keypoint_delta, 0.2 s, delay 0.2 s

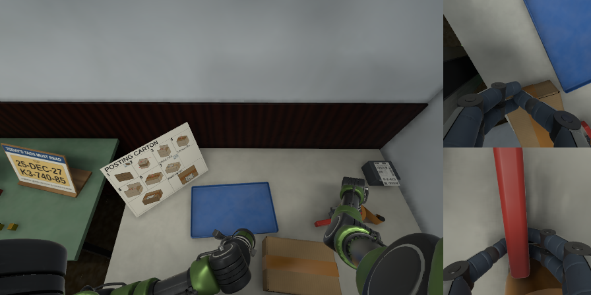R 528 990 276, 0 100 0, -18 0 98, 16, tips 0 -16 144, 12 17 146, -12 17 146. L 53 745 109, 0 100 0, 50 0 87, 0, tips 0 4 144, 12 -4 146, -12 -4 146. Base. Head 0 55. Camera 1018, 0 82 57, 100 0 0

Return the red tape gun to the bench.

R501499499500499493498499507t500496500i500504499m500504500 Lt500499499i500501500m500502499 B500500500 E500500
